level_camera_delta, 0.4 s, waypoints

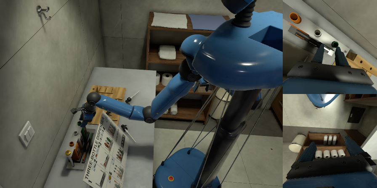R 474 1020 1179, -14 97 20, -97 -9 -22, 94. L -331 970 804, -42 91 2, -31 -17 93, 37. Base. Camera 1979, 2 67 74, 100 -2 0

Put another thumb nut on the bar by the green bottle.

R500500500 L536518640503516504500 B500500500
